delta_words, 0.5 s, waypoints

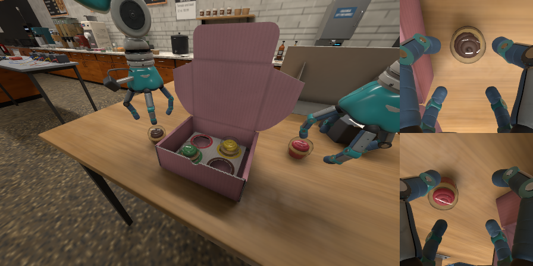R 269 179 216, -9 97 24, -89 -19 43, 73, tips 0 -43 123, 43 0 123, 0 43 123, -43 0 123. L -138 180 351, 0 100 1, -95 0 -33, 73, tips 0 43 123, 43 0 123, 0 -43 123, -43 0 123. Base. Head 5 36. Camera 1151, 0 58 81, 100 0 0

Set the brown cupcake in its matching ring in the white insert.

R right 26 down 4 away 62 cw 13 open 1t500500500i500500500m500500500r500500500 L right 0 close 1t500500500i500500500r500500500 B500500500 E502500
